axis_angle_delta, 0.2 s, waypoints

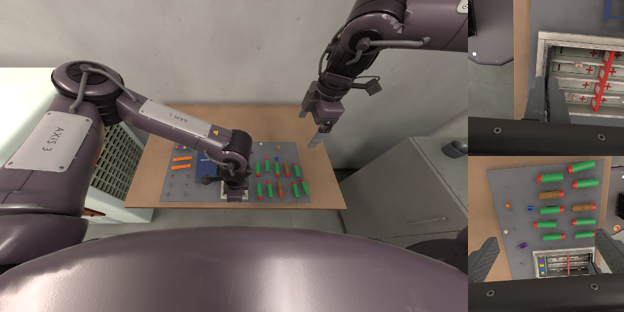R 445 -224 268, 0 0 -100, -100 0 0, 110. L 318 -4 46, 1 0 -100, 100 -1 1, 3. Base. Head 0 58. Camera 125 -2 625, 53 0 -85, 0 -100 0

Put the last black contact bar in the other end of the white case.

right position: 0.0 0.0 0.0; rotation: -0.98 -0.16 0.13 0.1
left position: -0.3 0.0 -0.5; rotation: 0.35 0.93 0.08 0.4; gripper: 0.0
base: 0.0 0.0 0.0
